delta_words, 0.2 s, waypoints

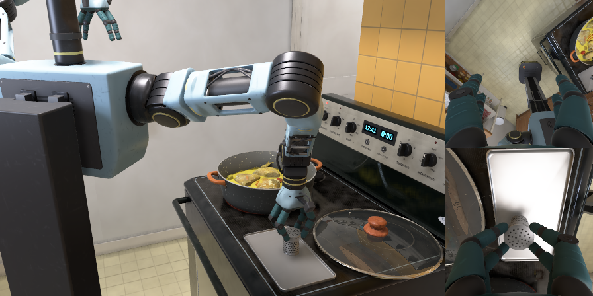R 172 554 879, 0 100 0, -95 0 -31, 32, tips 19 -24 130, 19 24 130, -19 24 130, -19 -24 130. L -410 75 1312, 0 100 0, 94 0 -34, 112, tips 19 66 131, 19 -66 131, -19 -66 131, -19 66 131. Base. Camera 1535, -1 34 94, 100 2 0

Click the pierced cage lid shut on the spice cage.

R down 4 close 15t499513496i502476491m502476492r502524491 L right 0 tipaway 0 B500500500
